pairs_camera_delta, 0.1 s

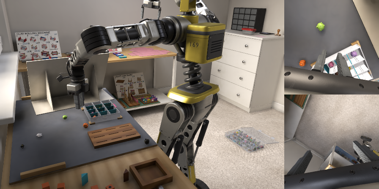R 57 -551 1724, -11 88 47, 94 24 -24, 110. L -301 51 1154, -2 92 38, 30 -36 88, 28. Base. Camera 551, 1 -93 -37

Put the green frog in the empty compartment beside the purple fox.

R: position x=+0 y=+0 z=+0 | L: position x=-32 y=+8 z=-16 rotation rx=+3.9 ry=+12.5 rz=+13.1 | base forward=+0 left=+0 turn_left=+0.0
